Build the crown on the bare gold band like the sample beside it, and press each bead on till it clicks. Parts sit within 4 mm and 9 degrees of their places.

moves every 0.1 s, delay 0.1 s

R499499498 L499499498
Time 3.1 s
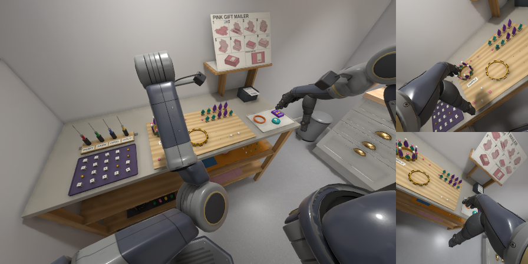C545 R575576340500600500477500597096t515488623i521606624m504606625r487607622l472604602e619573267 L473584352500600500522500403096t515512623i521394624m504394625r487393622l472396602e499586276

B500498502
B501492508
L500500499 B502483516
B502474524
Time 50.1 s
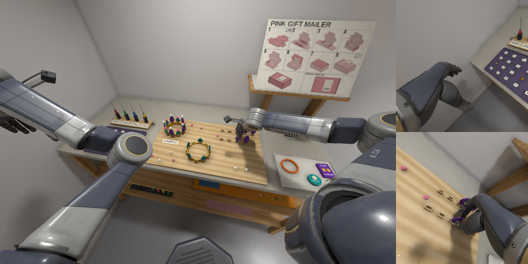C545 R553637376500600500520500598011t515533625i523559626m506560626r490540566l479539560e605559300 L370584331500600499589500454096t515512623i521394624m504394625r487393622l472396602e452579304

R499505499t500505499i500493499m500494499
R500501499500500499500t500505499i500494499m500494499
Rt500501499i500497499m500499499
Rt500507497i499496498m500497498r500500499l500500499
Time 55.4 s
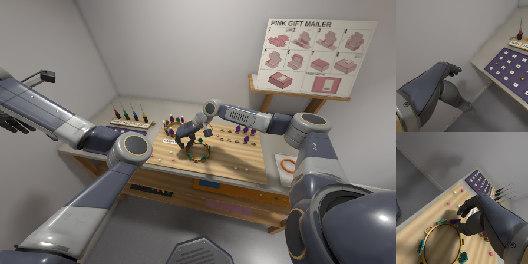C545 R483630355496600500400496498019t515530624i524564626m507563625r490541559l478541552e578576321 L370584331500600499589500454096t515512623i521394624m504394625r487393622l472396602e452579304

R526486505500517499500i500501500
R543492509500527500500r500499505l500500502e536481479
R556495512500535500500r500500502e543475470
R562496513500538500500m499501500r500500502e540471466
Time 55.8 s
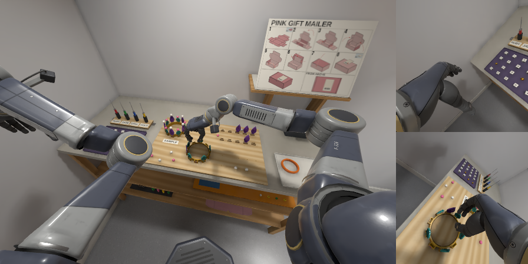C545 R497624358497600500404497529023t515528624i524566626m507565625r490540564l478540557e589568316 L370584331500600499589500454096t515512623i521394624m504394625r487393622l472396602e452579304

R562498513500540499500l500500502
R562499513500541499500
R561500514499541499500e517475474
R561501514499540500500l501500501e514490478
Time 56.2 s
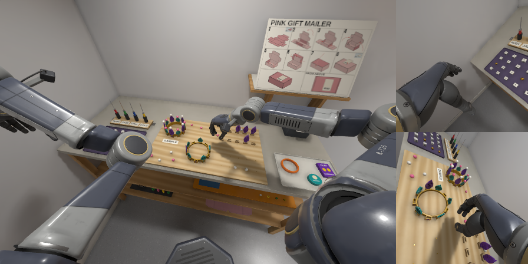C545 R525624364499600502438498578023t515528624i524566626m506566625r490541566l478540559e603555301 L370583331500600499589500455096t515512623i521394624m504394625r487393622l472396602e452579304

R562502514499540500500e514505481
R561504514499540500500e510505486
R558505513500539499500e504503494
R546507511500531499500e502503498
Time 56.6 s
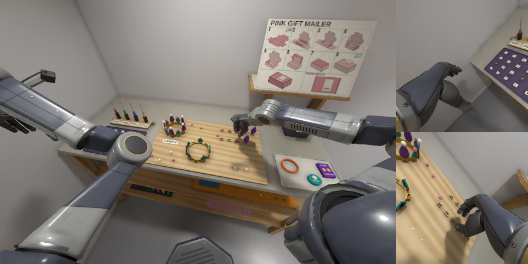C545 R552625371499600501493499600023t515528624i524566626m506566625r490541566l479539559e609553291 L370584331500600499589500454096t515512623i521394624m504394625r487393622l472396602e452579304

R532510507500522500500
R516516503499512500500
R505519500
R499513499
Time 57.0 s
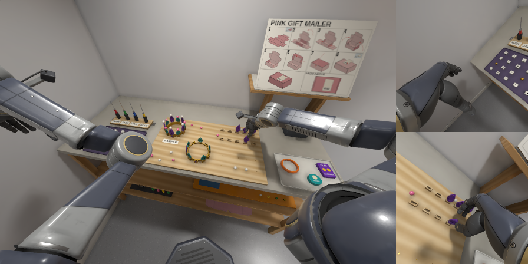C545 R564631374500600500521500598023t515528624i524566626m506566625r490541566l479539559e610556291 L370584331500600499589500454096t515512623i521394624m504394625r487393622l472396602e452579304

R499504499
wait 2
R499499499
R499500499t500504500i500495500m500496500
R499505499t500505500i500494500m500495500
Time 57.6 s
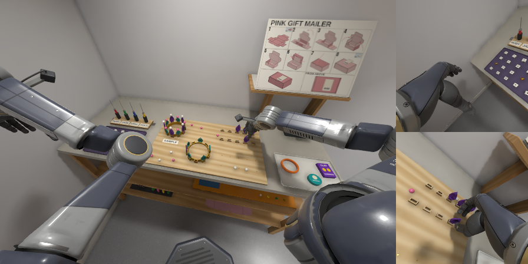C545 R564633374500600500520500598023t515528624i524566626m506566625r490541566l479539559e610558291 L370584331500600499589500454096t515512623i521394624m504394625r487393622l472396602e452579304

R499510499i500494500
R500511499t500504500i500494500m500495500e498505504
R500509499t500504500i500494500m500495500
R499504499t500504500i500493499m500495500
